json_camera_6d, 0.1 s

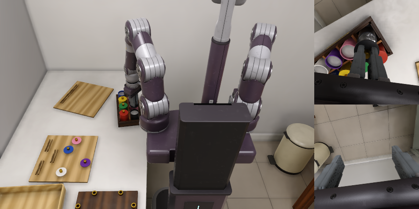R 446 21 1422, -1 75 67, -100 0 -1, 94. L -125 -9 1409, -1 75 66, -59 53 -61, 12. Base. Camera 1072, 1 -74 -67
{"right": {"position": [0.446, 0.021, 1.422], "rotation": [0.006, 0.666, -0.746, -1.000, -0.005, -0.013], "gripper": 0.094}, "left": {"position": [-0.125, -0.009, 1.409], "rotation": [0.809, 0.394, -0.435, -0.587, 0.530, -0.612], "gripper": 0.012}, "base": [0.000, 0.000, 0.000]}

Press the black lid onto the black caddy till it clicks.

{"right": {"position": [0.446, 0.021, 1.422], "rotation": [0.006, 0.666, -0.746, -1.000, -0.005, -0.013], "gripper": 0.094}, "left": {"position": [-0.125, -0.009, 1.409], "rotation": [0.809, 0.394, -0.435, -0.587, 0.531, -0.611], "gripper": 0.000}, "base": [0.000, 0.000, 0.000]}
